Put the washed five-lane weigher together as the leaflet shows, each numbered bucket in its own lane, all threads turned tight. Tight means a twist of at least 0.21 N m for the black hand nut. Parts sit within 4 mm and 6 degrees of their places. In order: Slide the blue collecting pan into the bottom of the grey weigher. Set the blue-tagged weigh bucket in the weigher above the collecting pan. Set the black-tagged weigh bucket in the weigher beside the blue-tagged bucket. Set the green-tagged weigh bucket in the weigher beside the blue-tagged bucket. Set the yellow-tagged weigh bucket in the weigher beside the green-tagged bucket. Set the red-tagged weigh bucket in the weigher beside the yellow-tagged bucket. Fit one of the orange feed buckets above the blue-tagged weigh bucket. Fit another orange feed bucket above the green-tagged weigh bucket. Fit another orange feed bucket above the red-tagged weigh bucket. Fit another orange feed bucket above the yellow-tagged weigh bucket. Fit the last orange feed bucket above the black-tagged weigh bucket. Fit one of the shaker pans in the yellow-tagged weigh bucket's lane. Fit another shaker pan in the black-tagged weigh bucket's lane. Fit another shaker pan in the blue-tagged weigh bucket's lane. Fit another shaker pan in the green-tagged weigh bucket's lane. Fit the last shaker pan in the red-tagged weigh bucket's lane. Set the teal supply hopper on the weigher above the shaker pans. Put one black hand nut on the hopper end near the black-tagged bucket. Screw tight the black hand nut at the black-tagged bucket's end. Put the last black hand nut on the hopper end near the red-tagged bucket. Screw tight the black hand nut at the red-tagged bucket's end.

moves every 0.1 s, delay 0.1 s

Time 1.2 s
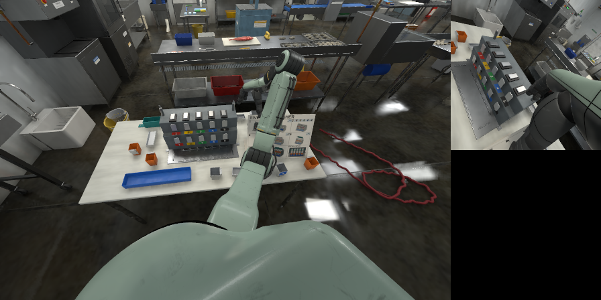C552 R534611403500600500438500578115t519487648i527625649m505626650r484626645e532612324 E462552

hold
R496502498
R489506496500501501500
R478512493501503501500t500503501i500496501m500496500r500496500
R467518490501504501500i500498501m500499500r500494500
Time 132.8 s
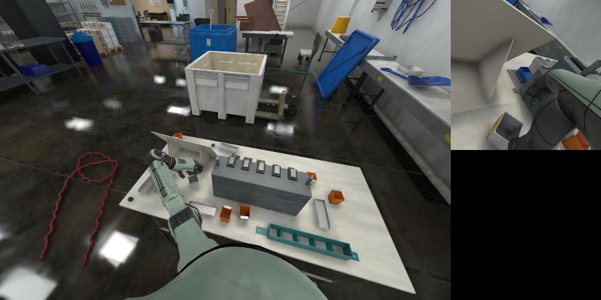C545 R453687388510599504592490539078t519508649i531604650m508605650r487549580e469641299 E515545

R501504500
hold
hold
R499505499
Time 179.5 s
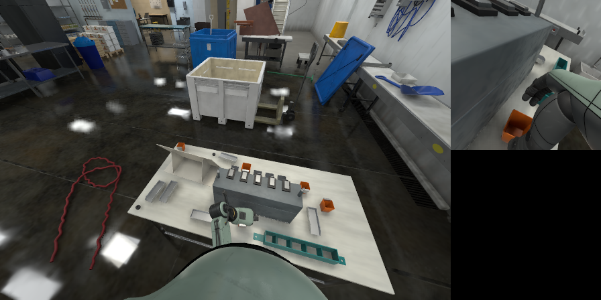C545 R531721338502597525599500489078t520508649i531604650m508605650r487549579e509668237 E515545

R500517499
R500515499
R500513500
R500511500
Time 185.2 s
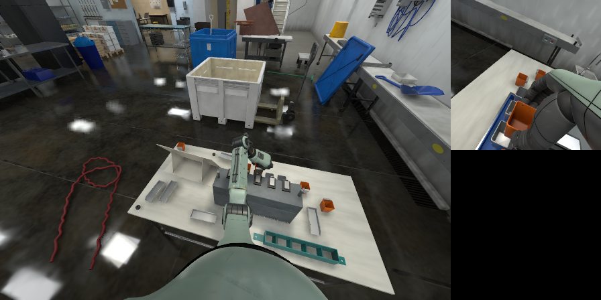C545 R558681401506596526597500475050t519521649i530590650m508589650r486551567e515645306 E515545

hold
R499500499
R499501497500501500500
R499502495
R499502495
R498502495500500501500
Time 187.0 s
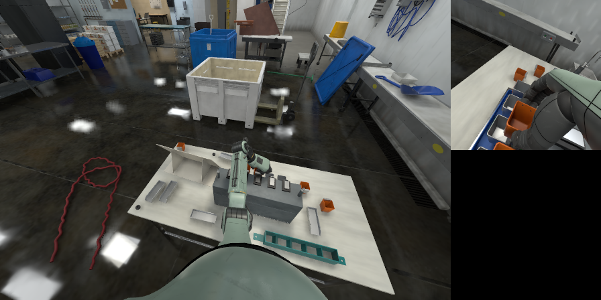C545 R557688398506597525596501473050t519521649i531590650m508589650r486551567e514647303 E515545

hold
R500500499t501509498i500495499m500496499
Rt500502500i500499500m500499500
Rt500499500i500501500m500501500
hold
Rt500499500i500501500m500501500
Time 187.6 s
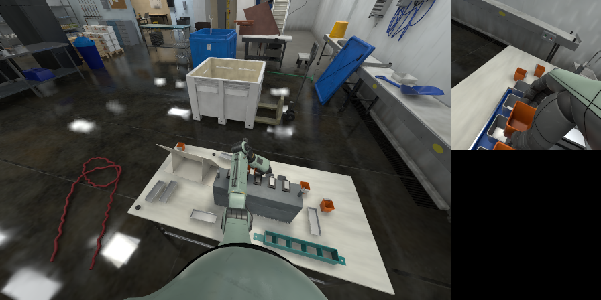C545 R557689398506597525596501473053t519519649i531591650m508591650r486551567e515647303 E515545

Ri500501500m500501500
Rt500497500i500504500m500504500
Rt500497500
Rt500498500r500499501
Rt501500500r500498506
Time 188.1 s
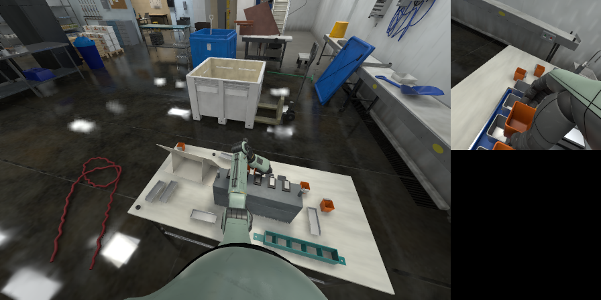C545 R557689398506597525596501473059t519516649i531594650m508594650r486551567e515647303 E515545

Rt500501500r500499507
Rr501500508
Rt500501500r501499506
Rr501498505
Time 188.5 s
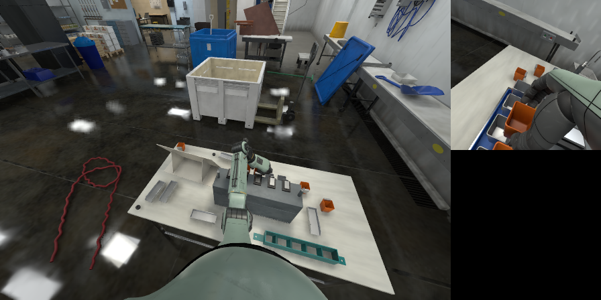C545 R557689398506597525596501473060t519516649i531595650m508595650r486550574e515647303 E515545

hold
R500497500r500500502
R500490500
R499483500500499500500t500498500i500503500m500503500
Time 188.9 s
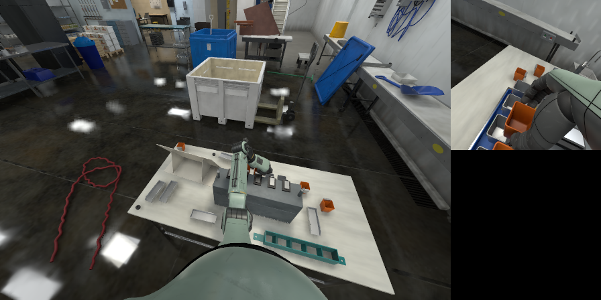C545 R557688398506597525596501473059t519517649i531595650m508595650r487548579e515647303 E515545

R498476500500496500500t500495500i500506500m500506500
R495469499500491500500t500498500i500502500m500502500
R489463496500484500500t500496500i500504500m500504500
R484459492500479500500t500494500i500505500m500505500
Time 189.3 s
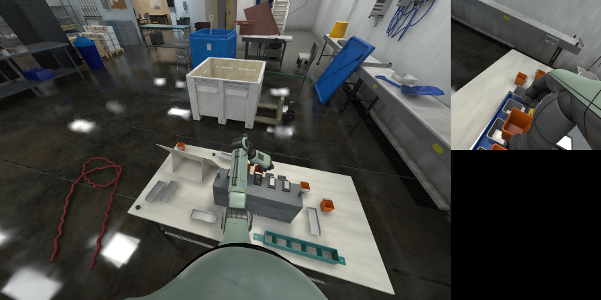C545 R556678398504597525598501480067t519514649i531599650m508599650r487549580e514648303 E515545

R482456486500477500500m500506500
R482453482500477500500
R484456480499479500500
R486461482500482500500i500501500
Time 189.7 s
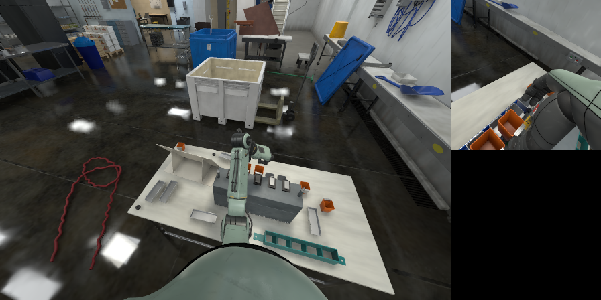C545 R548658392496597526599500513077t519508649i531604650m508604650r487549580e514651298 E515545

R490471486500487500500
R493481491499491500500
R497491495499495501500
hold
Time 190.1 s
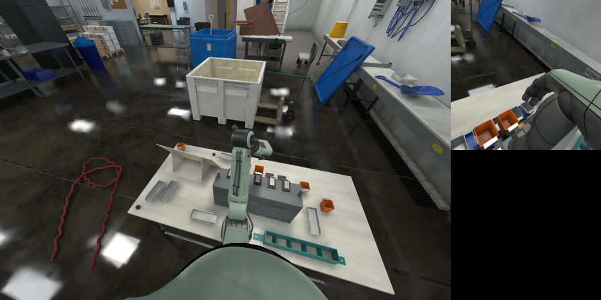C545 R543645386492597524594500534078t519508649i531605650m508605650r487549580e514652297 E515545

R501500500
hold
hold
B499500504
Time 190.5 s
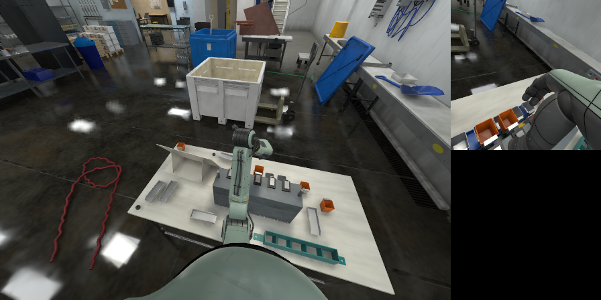C545 R543644385490597524594501535078t519508649i531605650m508605650r487549580e515651297 E515545

B497500511
B494500519
B492500528
R498499499 B490500536
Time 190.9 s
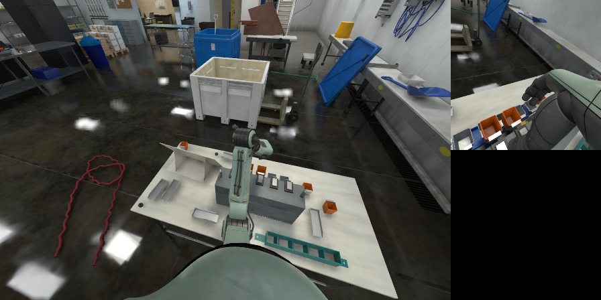C545 R543644385490597524594501535078t519508649i531605650m508605650r487549580e514651297 E515545

R498499500 B488500542
B486499548
R499500500 B484499554
B482499558
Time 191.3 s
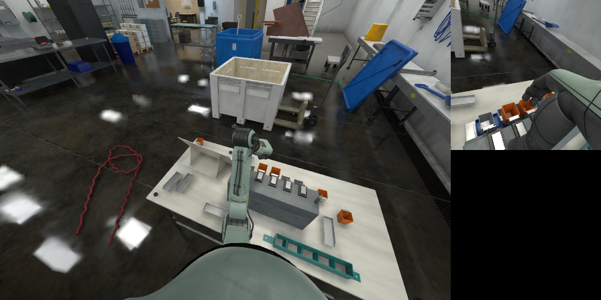C545 R543644385490597524594501535078t519508649i531605650m508605650r487549580e515651297 E515545

B482499561
B481499564
R500500500 B481499565
B481499565
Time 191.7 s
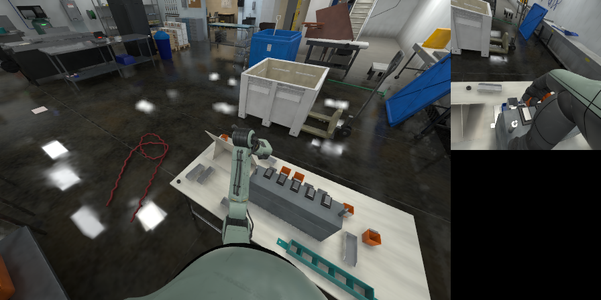C545 R543644385490597524594501535078t519508649i531605650m508605650r487549580e515651298 E515545

B481499565
B481499563
B482499561
B483499556
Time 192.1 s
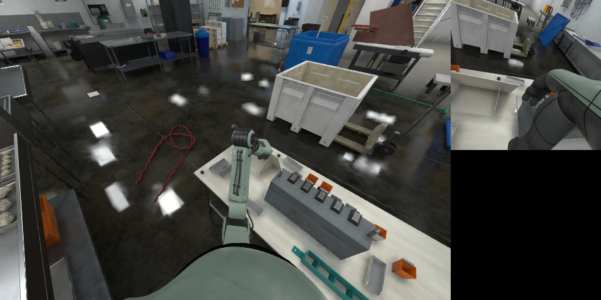C545 R543644385490597524594501535078t519508649i531605650m508605650r487549580e515651298 E515545

B485499551
B487499545
R501500500 B489499539
B490499531
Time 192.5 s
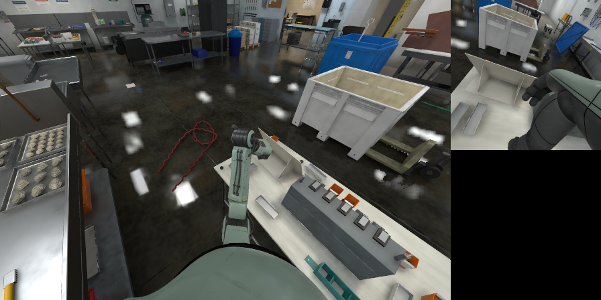C545 R543644386491597524594501535078t519508649i531605650m508605650r487549580e513651297 E515545

R501500500 B493500523
B495500515
R503500500 B498500508
B501500505
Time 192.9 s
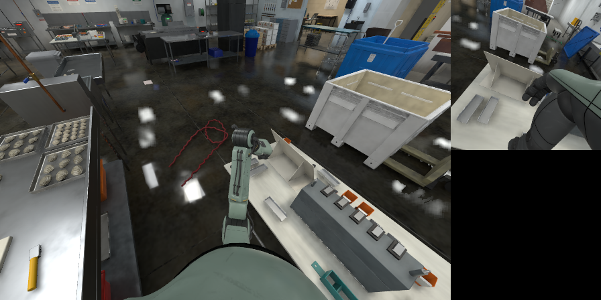C545 R543644386491597524594501535078t519508649i531605650m508605650r487549580e515651298 E515545

B507500509
R500501501 B513500518
B519500527
R498502503 B525501535
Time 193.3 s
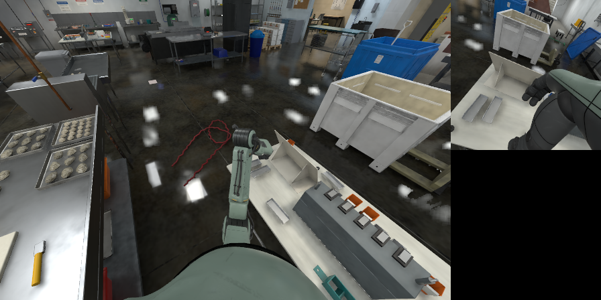C545 R543644386490597524594501535078t519508649i531605650m508605650r487549580e515651298 E515545

R498501502 B530501542
B534501547
B538502553
B543502559
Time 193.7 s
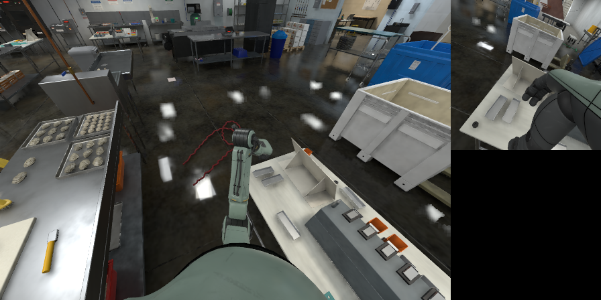C545 R543644385490597524594501535078t519508649i531605650m508605650r487549580e515651298 E515545

B545502561
R499501502 B547503563
B548503566
B548503565
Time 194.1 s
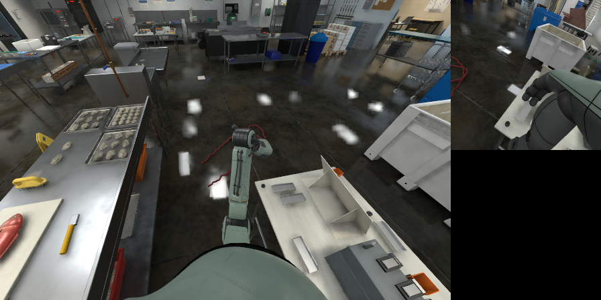C545 R543644385490597524594501535078t519508649i531605650m508605650r487549580e514651297 E515545

B547503565
B546503563
B544503559
B542502555
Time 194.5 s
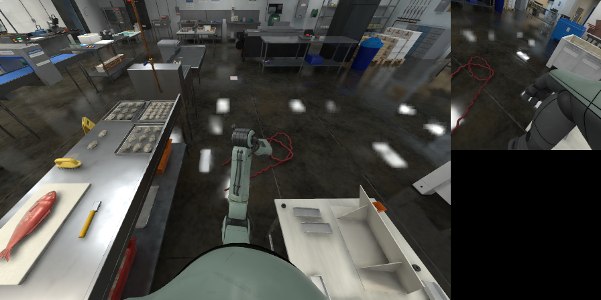C545 R543644385490597524594501535078t519508649i531605650m508605650r487549580e514651297 E515545

B538502550
B533502546
B528501539
B523501530
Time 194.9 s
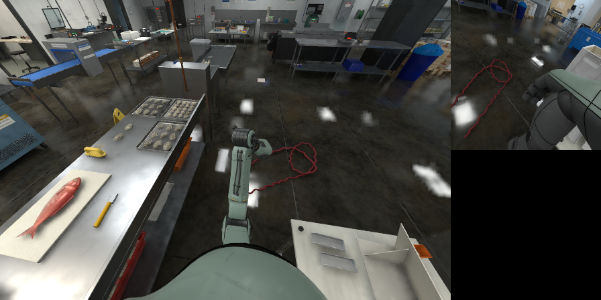C545 R543644385490597523594501535078t519508649i531605650m508605650r487549580e514651297 E515545

R501499498 B518501524
B512501516
R502499498 B506501508
R501499498 B504500502
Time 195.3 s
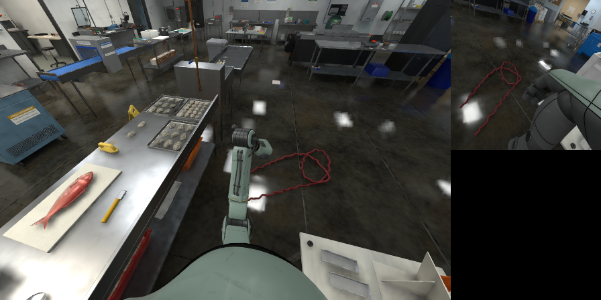C545 R543644385490597524594501535078t519508649i531605650m508605650r487549580e515651297 E515545

B508500500
B515500500
B522500500
B529500499
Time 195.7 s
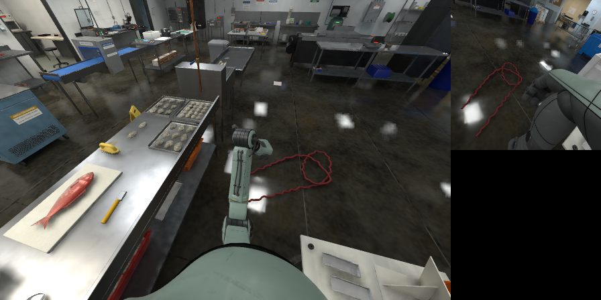C545 R543644386490597524594500535078t519508649i531605650m508605650r487549580e515652299 E515545

B536500498
B542500498
B547500499
B551500499
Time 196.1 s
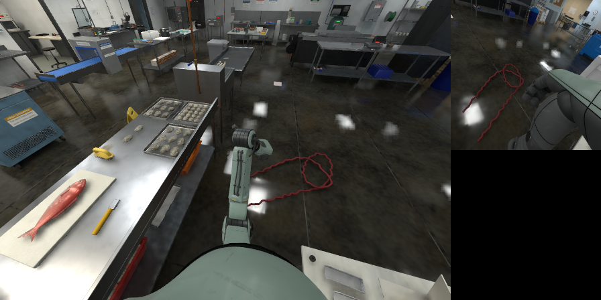C545 R543644385490597524594501535078t519508649i531605650m508605650r487549580e516652301 E515545

B556500499
B559500499
B561500499
B562500500
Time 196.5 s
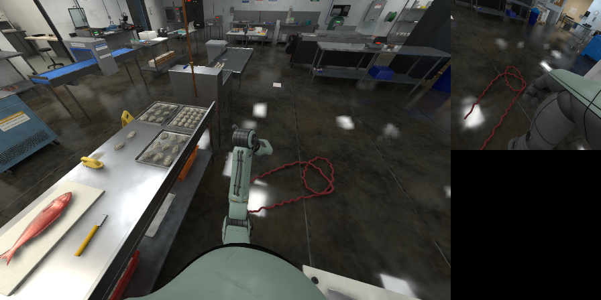C545 R543644385490597524594501535078t519508649i531605650m508605650r487549580e515651297 E515545

B563500500
B563500500
B562500499
B559500499
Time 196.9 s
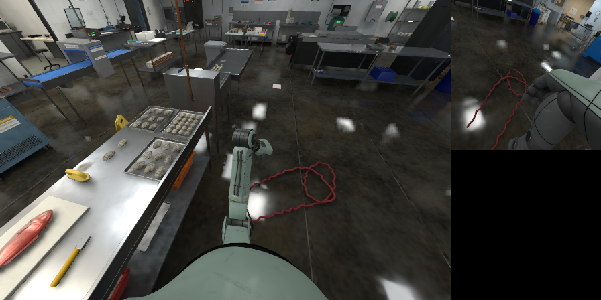C545 R543644385490597524594501535078t519508649i531605650m508605650r487549580e516651301 E515545

B557500500
B553500500
B548500500
B543500500
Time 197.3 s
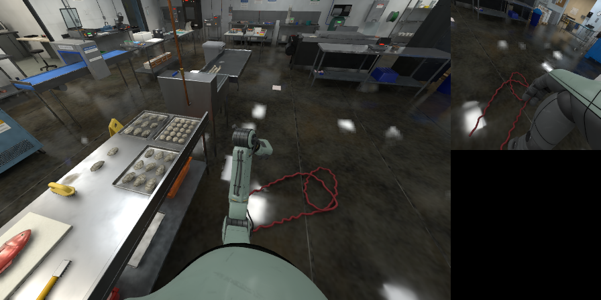C545 R543644385490597524594501535078t519508649i531605650m508605650r487549580e515651297 E515545

B537500500
B531500500
B525500500
B518500500
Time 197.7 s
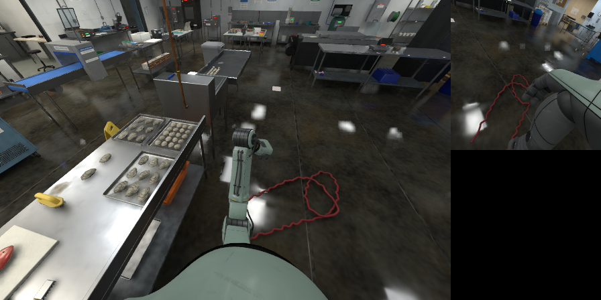C545 R543644385490597524594501535078t519508649i531605650m508605650r487549580e515651297 E515545

B510500500
B504500499
B503500497
B506500491
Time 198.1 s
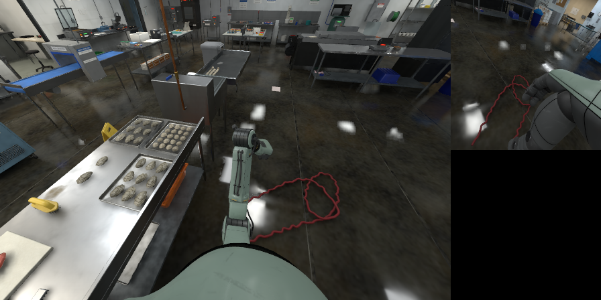C545 R543644385490597524594501535078t519508649i531605650m508605650r487549580e515651297 E515545

B511500485
B516500478
B521500472
R502500501 B524499466
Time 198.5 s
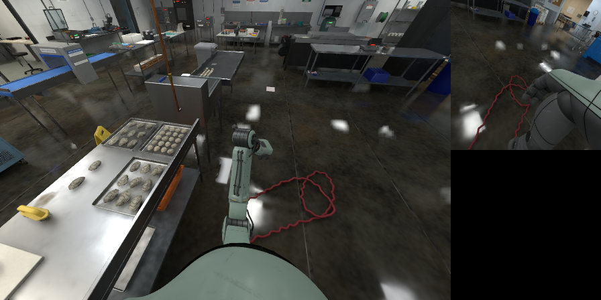C545 R543644385490597524594501535078t519508649i531605650m508605650r487549580e515651298 E515545

B528499460
B531499456
B535499452
R501501501 B538498447
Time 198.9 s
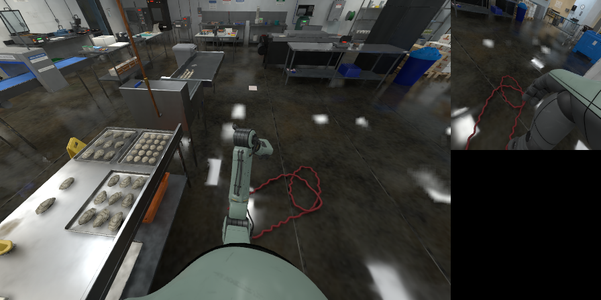C545 R544644385490597524594501535078t519508649i531605650m508605650r487549580e515651298 E515545

B541498443
B543498441
B545497438
B547497434
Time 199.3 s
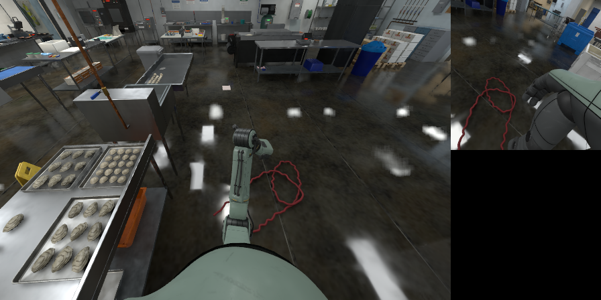C545 R544644385490597524594501535078t519508649i531605650m508605650r487549580e515651297 E515545

B549497434
B550497433
B550497432
B550496431
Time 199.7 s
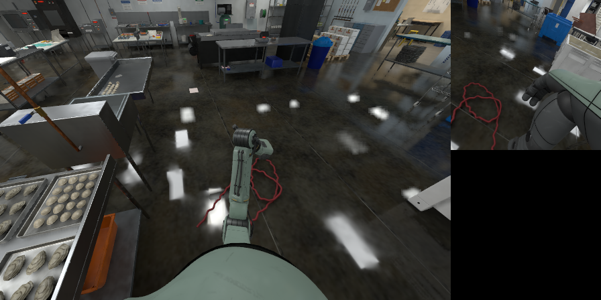C545 R544644385490597524594501535078t519508649i531605650m508605650r487549580e515651297 E515545

B549496431
B549497435
B548497437
R500500500 B547497436
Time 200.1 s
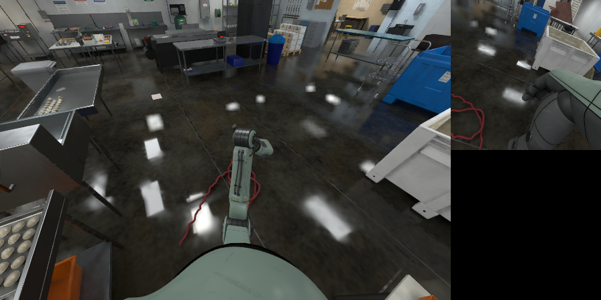C545 R544644385490597524594501535078t519508649i531605650m508605650r487549580e515651298 E515545

B545497438
B543497442
B540497447
B537498451
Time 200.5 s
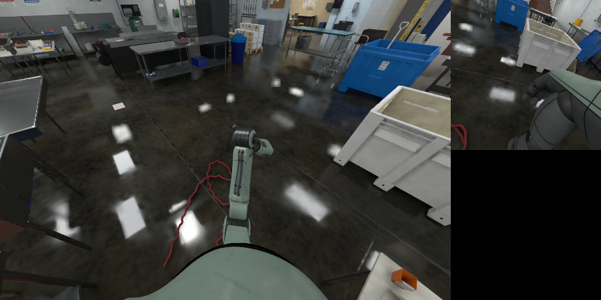C545 R544644385490597524594501535078t519508649i531605650m508605650r487549580e515651297 E515545

B534498455
B531498458
B527498464
B523499470
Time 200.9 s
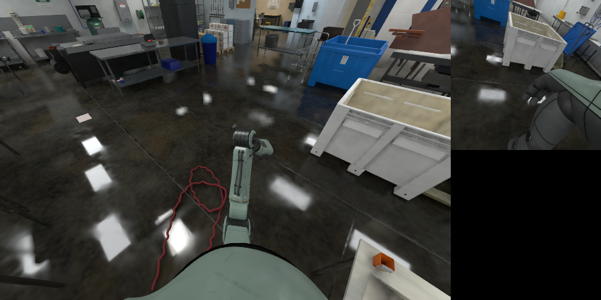C545 R544644385490597524594501535078t519508649i531605650m508605650r487549580e515651297 E515545

R499499499 B519499476
B515499480
R498499499 B510499484
B506499490
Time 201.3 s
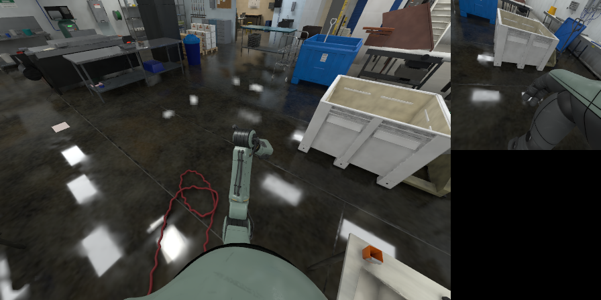C545 R543644385490597524594501535078t519508649i531605650m508605650r487549580e515651297 E515545

R499499499
hold
hold
hold
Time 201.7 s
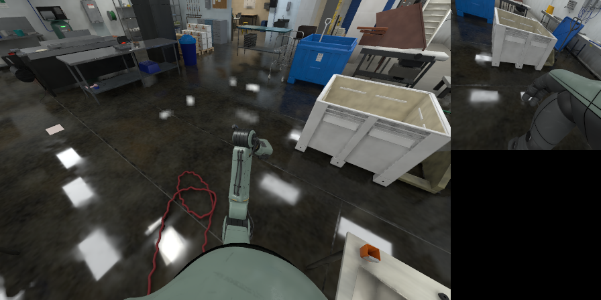C545 R543644385490597524594501535078t519508649i531605650m508605650r487549580e515651298 E515545

hold
B500500500 E497500
E482500
E458500
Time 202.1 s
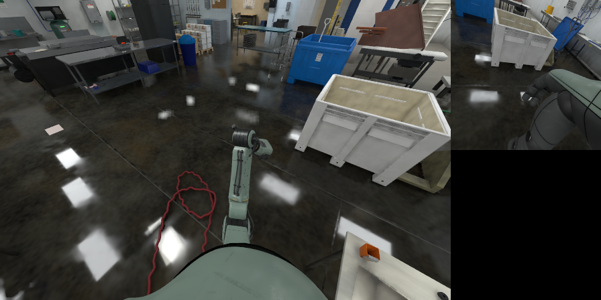C545 R543644385490597524594501535078t519508649i531605650m508605650r487549580e514651298 E515545

E428500
E399500
E374500
E354500
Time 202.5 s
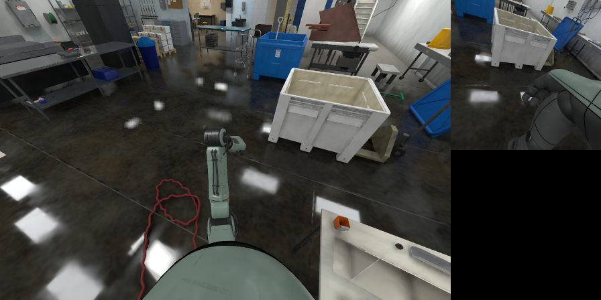C545 R501644390484597520581501558078t519508649i531605650m508605650r487549580e497651298 E500545

E342500
E338500
E342500
E354500
